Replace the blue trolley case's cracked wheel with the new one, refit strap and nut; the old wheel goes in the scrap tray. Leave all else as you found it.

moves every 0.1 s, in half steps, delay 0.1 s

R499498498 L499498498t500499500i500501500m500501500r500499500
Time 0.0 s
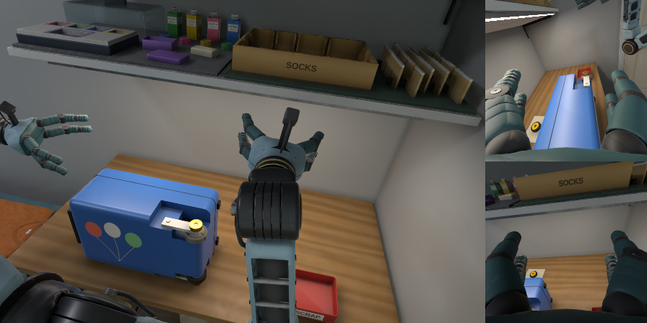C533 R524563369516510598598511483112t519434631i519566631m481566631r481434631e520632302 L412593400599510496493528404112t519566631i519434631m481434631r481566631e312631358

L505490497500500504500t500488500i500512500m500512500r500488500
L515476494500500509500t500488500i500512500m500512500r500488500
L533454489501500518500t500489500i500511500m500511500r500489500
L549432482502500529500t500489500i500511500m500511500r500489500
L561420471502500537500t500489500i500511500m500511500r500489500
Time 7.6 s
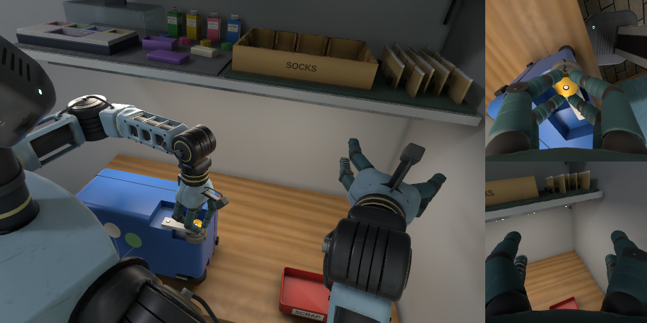C533 R565563348548511587586511451112t519434631i519566631m481566631r481434631e538632286 L484633382500600500440500420007t519511629i519488630m481490630r481510630e416585417

L496498497499374498500t500496498i500510495m500508496r500492496
L496498497499360498500
L497498499500358500500t500496499
L497498499500356500500
L497498499500356500500m500508497r500492497
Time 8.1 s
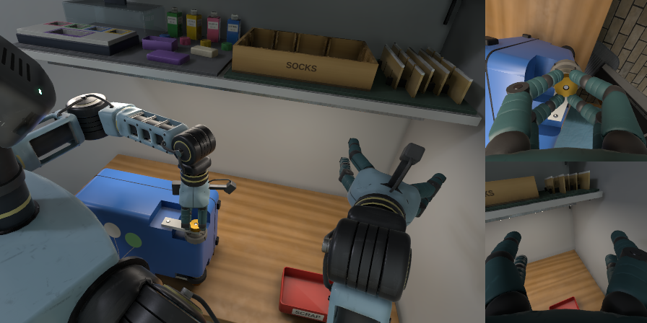C533 R565563348548510587586511451112t519434631i519566631m481566631r481434631e538632286 L484633382500600500525500403006t519512629i519489630m481490629r481510629e416584417

L497498499499356498500i500509496
L497498499499356498500
L497498499500356500500
L497498499500356500500
L497498499500356500500
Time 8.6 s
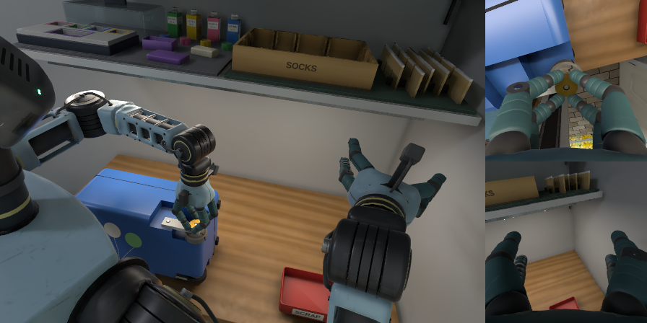C533 R565563348548510587586511451112t519434631i519566631m481566631r481434631e538632286 L484633382500600500593500463006t519512630i519489630m481491629r481510630e416583417

L496498500500356500500
L496498500500356500500
L496498500500356500500
L496498500500356500500
R496498500 L496498500500356500500e498478497
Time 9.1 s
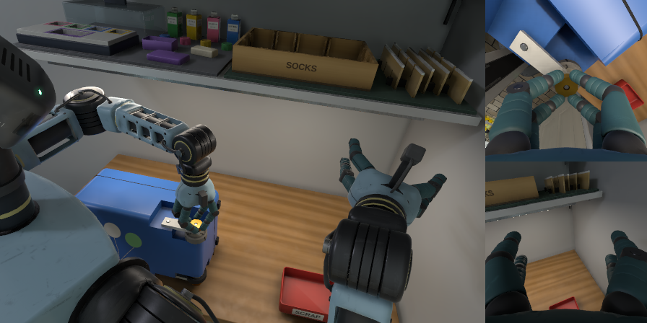C533 R565563348548511587586511451112t519434631i519566631m481566631r481434631e538632286 L484633381500600500572500569006t519512630i519489630m481491629r481510630e416580417

L496498500499356498500
L496498500499356498500
L496498500500356500500
L495498498498356501500
L495498498498364501500t500497499i500506498m500506498r500493498
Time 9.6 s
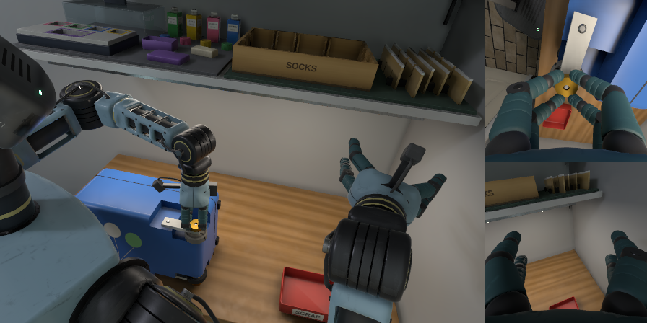C533 R565563348548511587586511451112t519434631i519566631m481566631r481434631e539632286 L484633382500600500477500597006t519511630i519489630m481490629r481510630e415576416

L495498498499402498500t500499499i500502499m500502499r500498499
Lt500501500i500499500m500499500r500501500
L495498498500482500500t500503500i500497500m500497500r500503500
Lt500504500i500496500m500497500r500504500
hold
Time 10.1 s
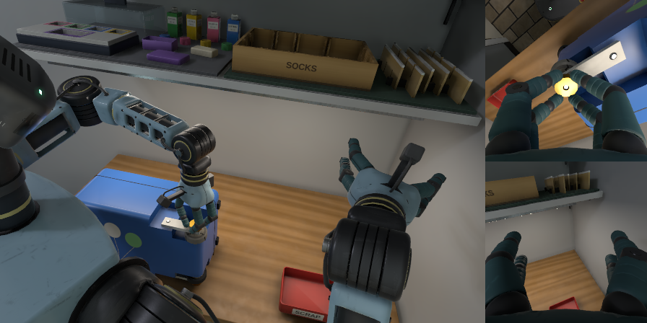C533 R565563348548510587586511451112t519434631i519566631m481566631r481434631e538632286 L484632382501600500430500572010t519514630i519487630m481487630r481512630e415574416

hold
Lm500499500
Lm500499499
hold
L497500499
Lm500499500r500501500
Lt500501501i500498500m500498501r500503500
Lt500502501i500497501m500497502r500503501
Lr500503501
L497498499500524500500t500502501m500498501
L497498499500568500500
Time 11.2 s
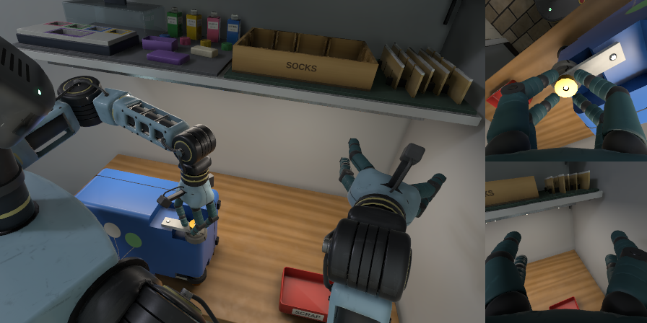C533 R565563348548511587586511451112t519434631i519566631m481566631r481434631e538632286 L484633382500600500430500572019t519518631i519482631m481482631r481518631e415574416

L497500499500610500500i500499500m500499500r500501500
L497500499500634500500
L496500500500642500500m500499500
L496500500502644499500
L497498499502644499500
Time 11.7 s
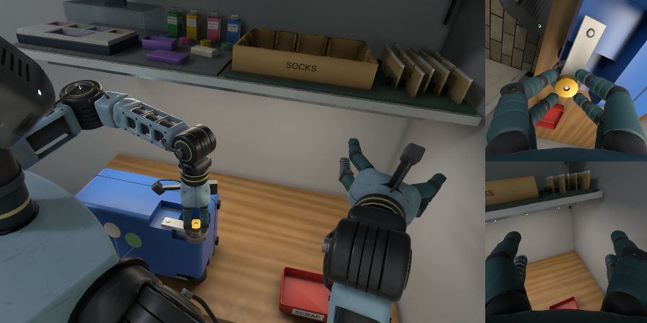C533 R565563348548511587586511451112t519434631i519566631m481566631r481434631e538632286 L484633382500600500494500600022t519519631i519481631m481481631r481519631e415577417

L497498499502644499500
L497498499500644500500
L497500499500644500500
L497500499500644500500
L497500499502644499500
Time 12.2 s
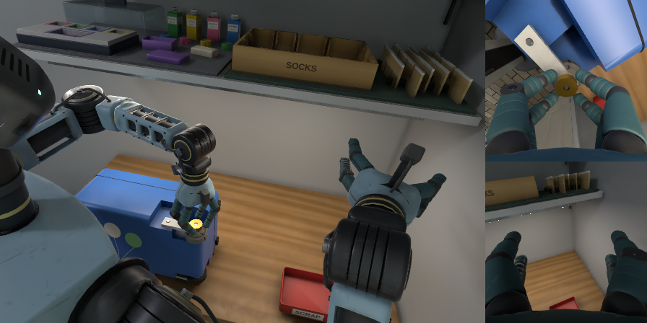C533 R565563348548511587586511451112t519434631i519566631m481566631r481434631e538632286 L484633382500600500588500547022t519519631i519481631m481481631r481519631e416581417

L497498499502644499500
L497498499502644499500
L496500497502644499500
L496500500500644500500
L496500500501644502500
